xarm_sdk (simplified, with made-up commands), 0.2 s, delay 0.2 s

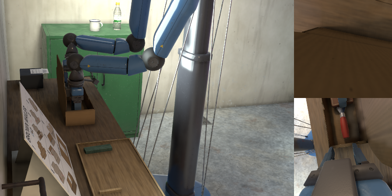R 414 -215 73, 9 50 -86, 99 -17 0, 60. L 473 -5 29, 0 0 -100, -15 -99 0, 69. Base. Camera 943 1462 708, -45 -81 -37, -88 47 6
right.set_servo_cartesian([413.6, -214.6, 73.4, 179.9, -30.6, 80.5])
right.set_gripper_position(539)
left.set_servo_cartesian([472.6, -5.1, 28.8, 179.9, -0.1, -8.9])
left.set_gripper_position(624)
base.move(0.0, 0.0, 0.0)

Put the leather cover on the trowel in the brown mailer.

right.set_servo_cartesian([412.6, -213.0, 64.0, 180.4, -29.8, 80.2])
right.set_gripper_position(542)
left.set_servo_cartesian([473.1, -5.2, 25.3, 180.1, 0.0, -8.9])
left.set_gripper_position(723)
base.move(0.1, -0.1, 0.0)
